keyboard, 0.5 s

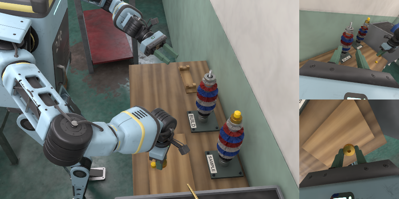R 26 889 591, 1 100 0, -36 0 -93, 34. L 73 710 957, 72 31 -62, -65 -1 -76, 43. Base. Camera 971, -1 70 71, 100 2 0

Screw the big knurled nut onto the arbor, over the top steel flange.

R> d45 r77 w72 x34
